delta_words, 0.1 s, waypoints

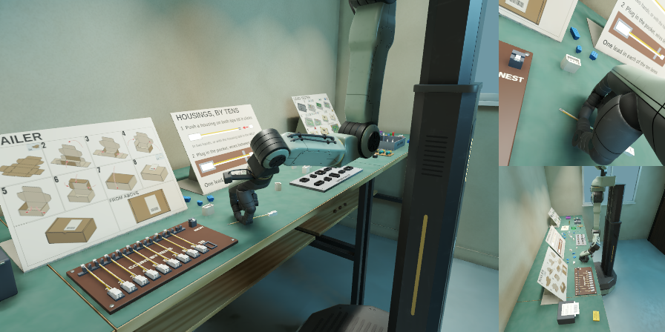R -26 379 809, -1 100 2, -40 -2 92, 0, tips 22 49 128, 25 63 131, 9 54 77, -14 51 68. Base. Camera 1157, 0 26 96, 100 2 0

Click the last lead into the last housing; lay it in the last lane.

R right 0 tipaway 0t501505498i501495497m500500501r500500500 B500500500
